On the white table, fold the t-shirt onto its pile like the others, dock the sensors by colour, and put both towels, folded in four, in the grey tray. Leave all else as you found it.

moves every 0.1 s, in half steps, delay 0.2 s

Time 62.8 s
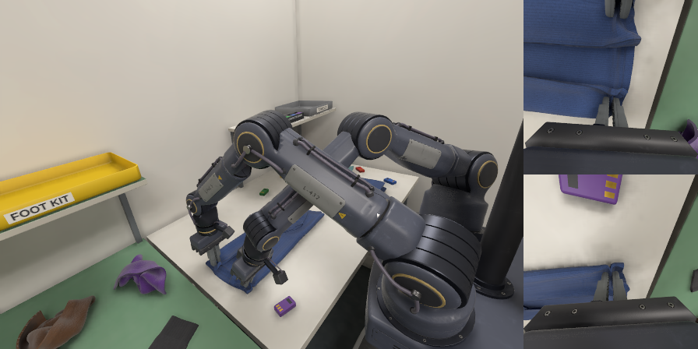C524 R479634374472593524434499425007e556533378 L453634396499600500434499425006e502525360

hold
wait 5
R505500502 L505500502
R505494502 L505494502
R508480504 L508480504
R508464504 L508464504500500500495
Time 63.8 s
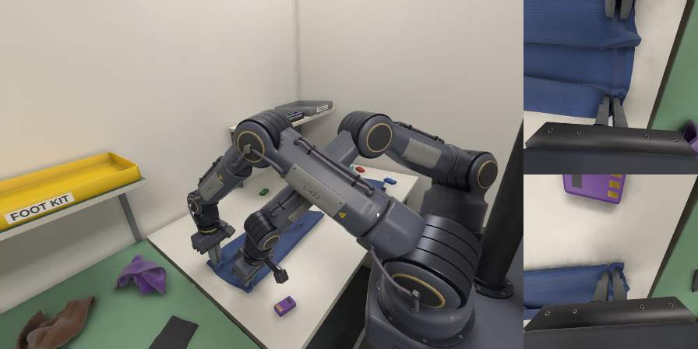C524 R479633374473593524434500425007e557533378 L453634396499600500434499425006e502525360

R508452505499500503500 L509452507
R509446507498500505500 L510446509499500503500
R513446512498500505500 L513444512495500504500
R516448513498500505500e523458521 L516446513495500504500
R517448517498500507500e525458523 L517448517495500504500
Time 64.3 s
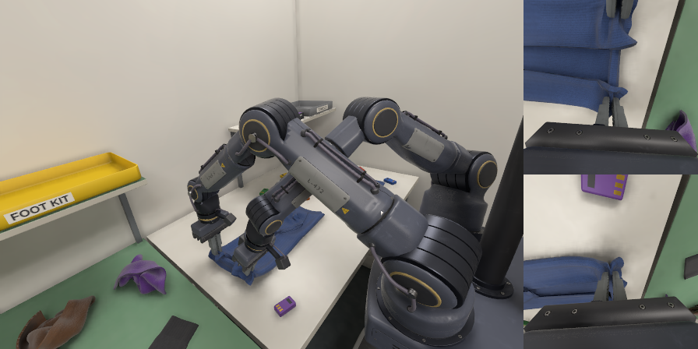C524 R481622376471593523434497425007e561524381 L455623398498600498434498425004e506519359

R518450519498500507500 L518450519495500504500
R520452520498500507500 L520452520493500505500
R521454522496500508500 L520454520493500505500
R524456523497502510500 L524456523494500507500
R524460525496502512500 L524458525492500507500e534488522
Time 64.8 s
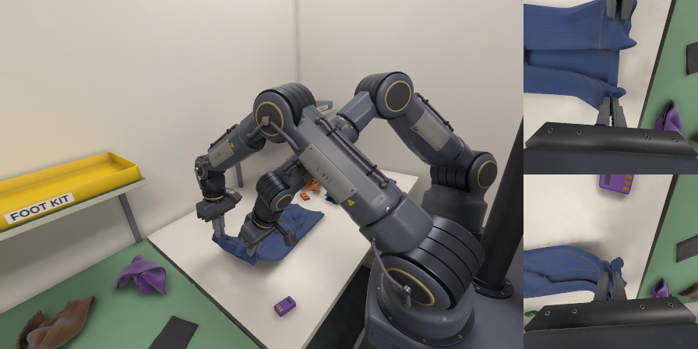C524 R485610381465591521434492425007e569513386 L459610403495600494435492425004e513513361

R527462526496502512500 L527462526492500507500e535492525
R528464530496500512500 L528464530490500508500e531494527
R528468528497500510500 L526470529492500507500e525498523
R525474527497502510500 L524474525494500507500
R520482520498502507500 L520482518495500504500
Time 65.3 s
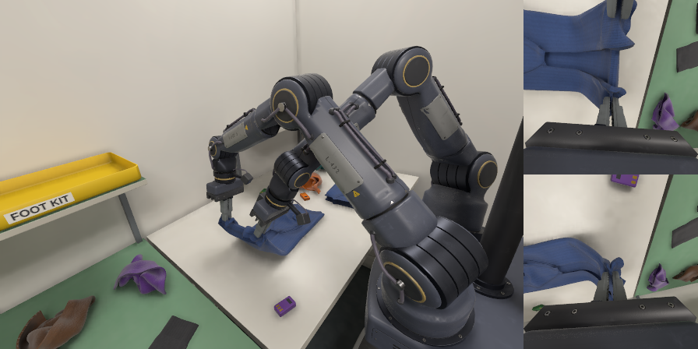C524 R491600388456588518435483426007e580502390 L466601410488598487435482426004e521510366

R513488512500500504500 L513488512497500503500
hold
R503498501 L503498501
hold
hold
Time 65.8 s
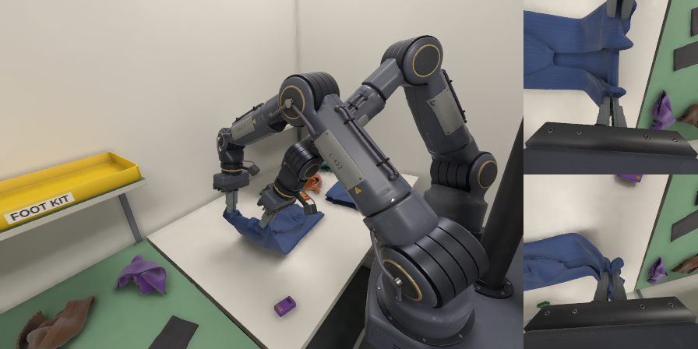C524 R494598391453586517435480426007e583500392 L468599413487598484436479426004e524510368

B500497500
B500487500
R504498500498500501500 B501472500
B501458500
B501447500
B501440500
